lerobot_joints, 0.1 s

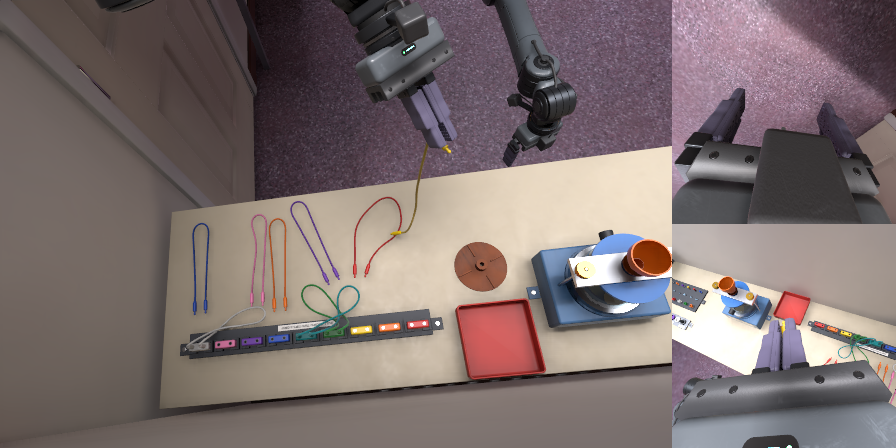R joints 126 61 -96 118 -72 -10 -42, 566 -265 1186, 75 12 -64, 16 -99 0, 6. L joints 5 -1 -17 89 6 -94 12, 445 131 630, 0 0 -100, 0 -100 0, 94. Torso joints 340. Base. Camera 791 -454 1638, -37 5 -93, 43 89 -12
{"right_j1.pos": 126.1, "right_j2.pos": 60.8, "right_j3.pos": -95.7, "right_j4.pos": 117.7, "right_j5.pos": -71.6, "right_j6.pos": -9.7, "right_j7.pos": -41.6, "right_grip.pos": 7, "left_j1.pos": 4.6, "left_j2.pos": -1.0, "left_j3.pos": -17.4, "left_j4.pos": 88.8, "left_j5.pos": 5.7, "left_j6.pos": -93.5, "left_j7.pos": 11.7, "left_grip.pos": 100, "t1.pos": 339.7, "forward.pos": 0.0, "left.pos": 0.0, "turn_left.pos": 0.0}

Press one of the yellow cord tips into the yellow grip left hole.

{"right_j1.pos": 126.8, "right_j2.pos": 66.7, "right_j3.pos": -94.4, "right_j4.pos": 122.8, "right_j5.pos": -72.3, "right_j6.pos": -8.0, "right_j7.pos": -43.4, "right_grip.pos": 0, "left_j1.pos": 4.5, "left_j2.pos": -1.1, "left_j3.pos": -17.3, "left_j4.pos": 88.8, "left_j5.pos": 5.7, "left_j6.pos": -93.5, "left_j7.pos": 11.7, "left_grip.pos": 100, "t1.pos": 339.6, "forward.pos": 0.0, "left.pos": 0.0, "turn_left.pos": 0.0}
